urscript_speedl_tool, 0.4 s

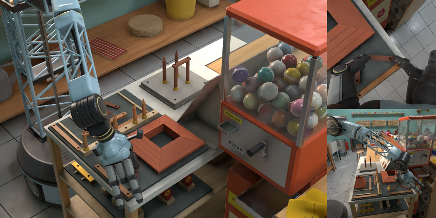R -121 1148 1141, 40 92 0, 0 0 -100, 67, tips 0 -47 176, 30 125 157, 0 44 178, -30 125 157. Camera 2041, -1 62 79, 100 2 0

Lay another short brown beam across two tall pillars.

speedl(in_tool([-0.006, 0.002, 0.016, 0.00, 0.00, 0.00]), a=5)
rq_move(160)
set_thumb([0.000, 0.012, 0.000])
set_index([0.000, 0.000, 0.000])
set_middle([0.000, -0.015, 0.000])
set_ring([0.000, 0.000, 0.000])
